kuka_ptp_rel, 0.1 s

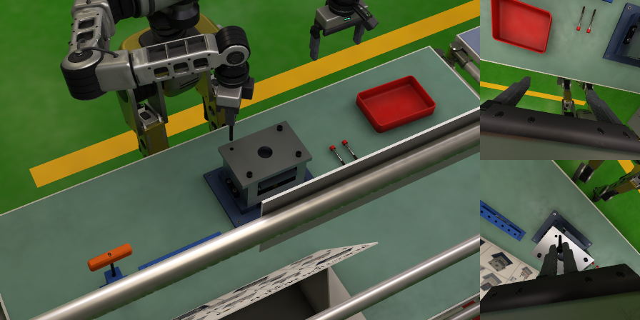R joints 107 32 -89 98 -74 99 -161, 430 -113 1149, 0 -1 -100, -74 67 0, 12. L joints 120 57 -104 117 -70 93 -127, 371 224 1131, 0 0 -100, -11 -99 0, 110. Torso joints 478. Base. Camera 1295 -699 2374, -49 35 -80, 56 83 2

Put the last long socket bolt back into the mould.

R: PTP_REL {A1 -0.13, A2 0.01, A3 -0.08, A4 -0.15, A5 -0.16, A6 -0.09, A7 -0.20}
R: GRIP(0.3)
L: GRIP(110.0)
